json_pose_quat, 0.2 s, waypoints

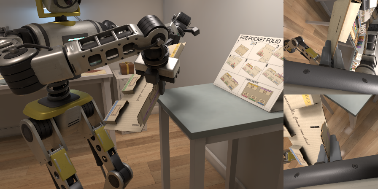R 470 -3 979, -24 50 -84, 97 17 -17, 2. L 373 182 1049, 5 -85 -53, -25 -52 82, 1. Camera 817 -555 1191, -57 75 -33, 81 59 -6
{"right": {"position": [0.470, -0.003, 0.979], "rotation": [0.263, -0.634, -0.719, -0.112], "gripper": 0.002}, "left": {"position": [0.373, 0.182, 1.049], "rotation": [0.480, 0.868, -0.097, 0.083], "gripper": 0.001}}

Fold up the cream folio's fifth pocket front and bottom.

{"right": {"position": [0.464, -0.012, 0.994], "rotation": [0.278, -0.626, -0.722, -0.097], "gripper": 0.000}, "left": {"position": [0.373, 0.182, 1.050], "rotation": [0.468, 0.851, -0.193, 0.140], "gripper": 0.000}}
